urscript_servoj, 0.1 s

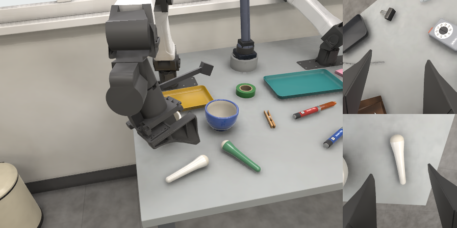R joints -15 27 78 72 73 51, 444 -320 907, 13 26 -96, 90 38 22, 75. L joints -25 -61 157 37 70 118, 293 305 927, 76 -2 -65, -47 -71 -53, 75. Camera 870 -401 1289, -79 10 -60, 17 98 -6
servoj([-0.2650, 0.4647, 1.3658, 1.2544, 1.2803, 0.8925]) # right
rq_move(0) # right
servoj([-0.4404, -1.0594, 2.7464, 0.6516, 1.2203, 2.0538]) # left
rq_move(0) # left

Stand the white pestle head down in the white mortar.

servoj([-0.2245, 0.5377, 1.2667, 1.2996, 1.3301, 0.8789]) # right
